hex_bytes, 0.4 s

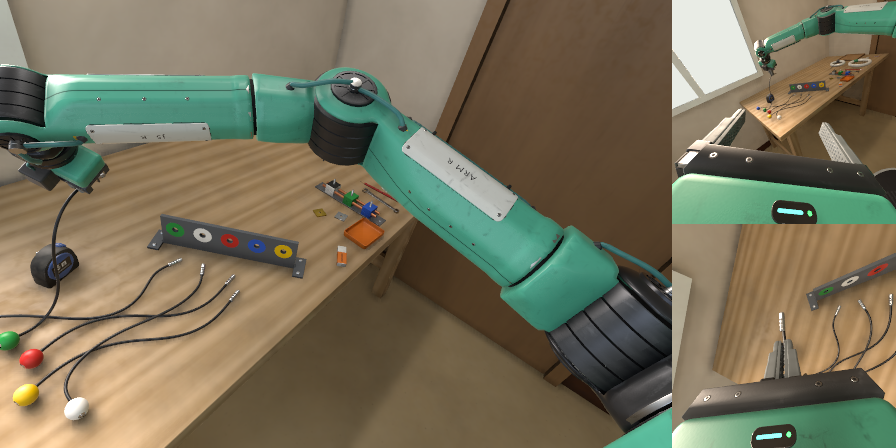R -339 410 503, -15 85 51, 94 28 -19, 3. L -24 303 -175, -31 17 94, 88 42 21, 110. Camera 642, 13 63 77, 98 -20 0

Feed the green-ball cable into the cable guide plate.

887B45A7E78C7E8747FFF7FF8017FB801800800000
